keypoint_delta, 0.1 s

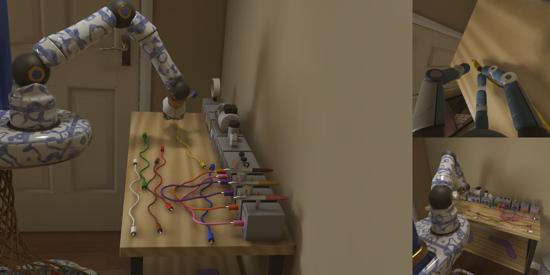R -103 609 1849, -15 63 76, 10 77 -63, 17, tips 0 -32 146, 12 3 148, -4 3 148. Base. Camera 660, 2 35 94, 100 -6 0

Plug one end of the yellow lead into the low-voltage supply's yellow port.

R500495507519509495514487514t500501500i493500498m505498498 B500500500
